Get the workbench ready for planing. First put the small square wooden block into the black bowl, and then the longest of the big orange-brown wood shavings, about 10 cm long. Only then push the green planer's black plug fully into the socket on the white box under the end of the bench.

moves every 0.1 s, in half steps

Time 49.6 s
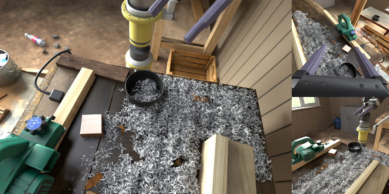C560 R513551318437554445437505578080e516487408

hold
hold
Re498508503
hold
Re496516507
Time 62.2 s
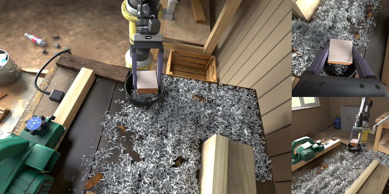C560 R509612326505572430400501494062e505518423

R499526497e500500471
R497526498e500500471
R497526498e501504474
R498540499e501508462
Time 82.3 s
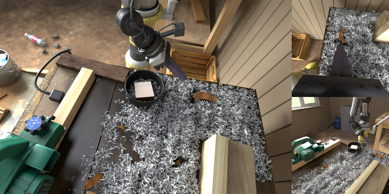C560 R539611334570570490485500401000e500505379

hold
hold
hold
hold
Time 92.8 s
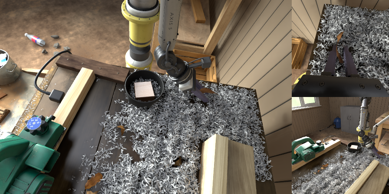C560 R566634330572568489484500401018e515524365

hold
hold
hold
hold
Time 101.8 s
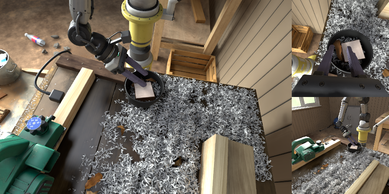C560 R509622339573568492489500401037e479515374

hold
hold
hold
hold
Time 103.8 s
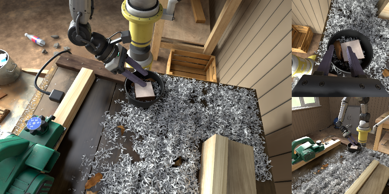C560 R509622339573568492489500401037e479515374

hold
hold
hold
hold
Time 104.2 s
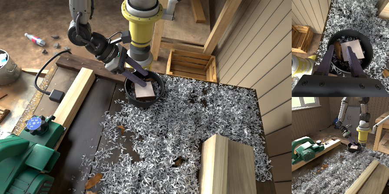C560 R509622339573568492489500401037e479515374

hold
hold
hold
hold
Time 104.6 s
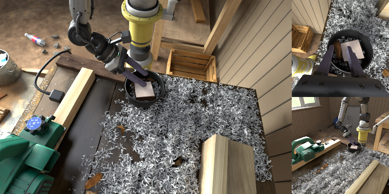C560 R509622339573568492489500401037e479515374

hold
hold
hold
hold
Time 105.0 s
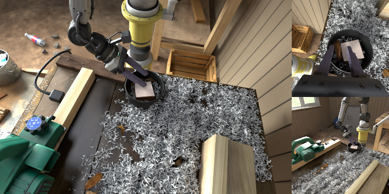C560 R509622339573568492489500401037e479515374

hold
hold
hold
hold
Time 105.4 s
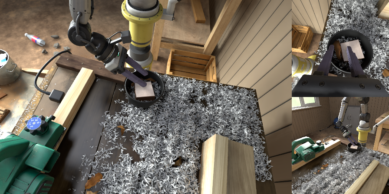C560 R509622339573568492489500401037e479515374

hold
hold
hold
hold
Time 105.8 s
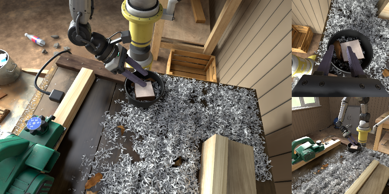C560 R509622339573568492489500401037e479515374

hold
hold
hold
hold
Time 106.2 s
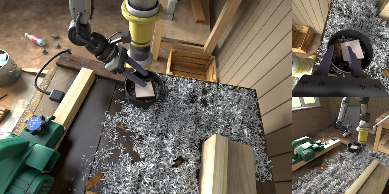C560 R509622339573568492489500401037e479515374

hold
hold
hold
hold
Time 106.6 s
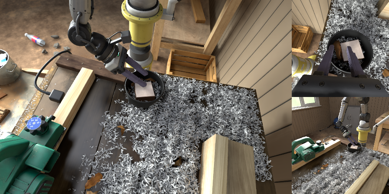C560 R509622339573568492489500401037e479515374

hold
hold
hold
hold
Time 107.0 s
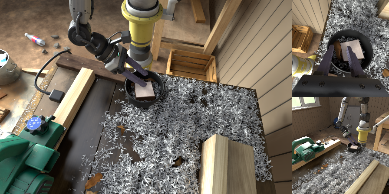C560 R509622339573568492489500401037e479515374

hold
hold
hold
hold
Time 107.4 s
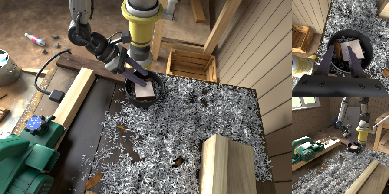C560 R509622339573568492489500401037e479515374

hold
hold
hold
hold
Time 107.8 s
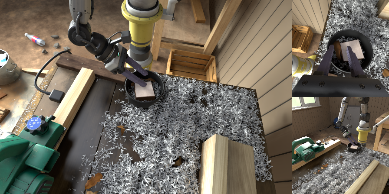C560 R509622339573568492489500401037e479515374

hold
hold
hold
hold
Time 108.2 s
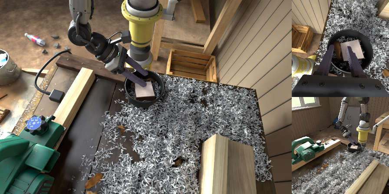C560 R509622339573568492489500401037e479515374

hold
hold
hold
hold
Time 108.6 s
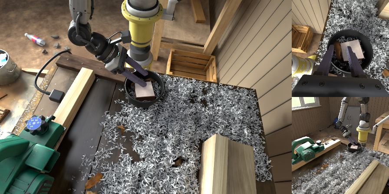C560 R509622339573568492489500401037e479515374

hold
hold
hold
hold
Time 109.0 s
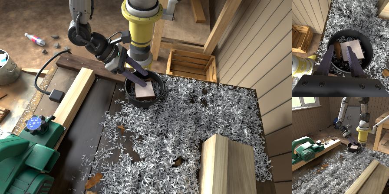C560 R509622339573568492489500401037e479515374

hold
hold
hold
hold
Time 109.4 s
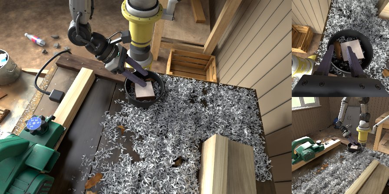C560 R509622339573568492489500401037e479515374

hold
hold
hold
hold
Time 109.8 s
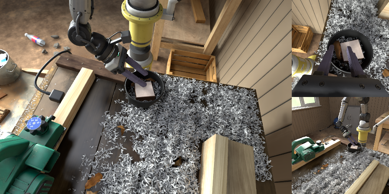C560 R509622339573568492489500401037e479515374

hold
hold
hold
hold
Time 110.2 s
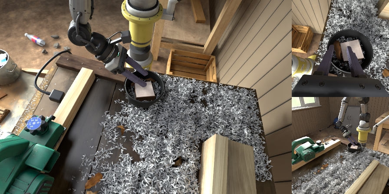C560 R509622339573568492489500401037e479515374

hold
hold
hold
hold
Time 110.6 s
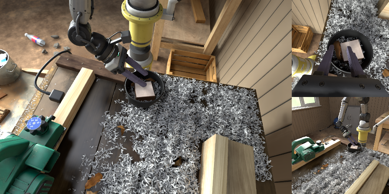C560 R509622339573568492489500401037e479515374

hold
hold
hold
hold
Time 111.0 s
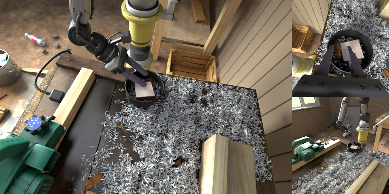C560 R509622339573568492489500401037e479515374

hold
hold
hold
hold
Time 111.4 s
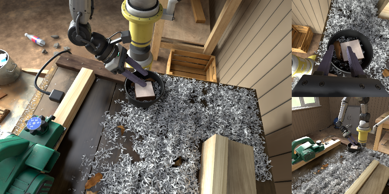C560 R509622339573568492489500401037e479515374

hold
hold
hold
hold
